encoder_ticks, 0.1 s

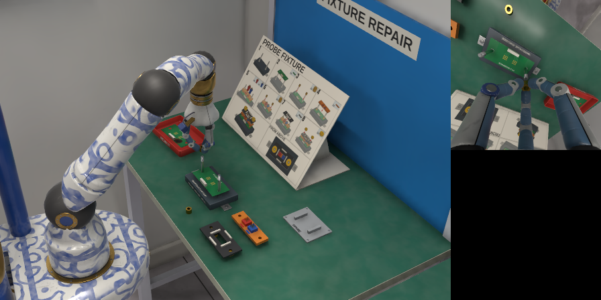R joints 20 35 66 102 -34 67 -41, 447 211 123, -1 1 -100, -14 99 1, 10, tips 0 -13 146, 11 6 146, -12 7 146. Torso joints 499. Base. Camera -8 -1093 1131, 30 75 -60, 93 -37 0
2276,2449,2802,3209,1656,2805,1579,10,0,-13,146,11,6,146,-12,7,146,499,0,0,2048

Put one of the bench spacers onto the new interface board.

2272,2455,2792,3221,1647,2789,1585,0,0,-6,143,0,0,140,-2,1,141,499,0,0,2048
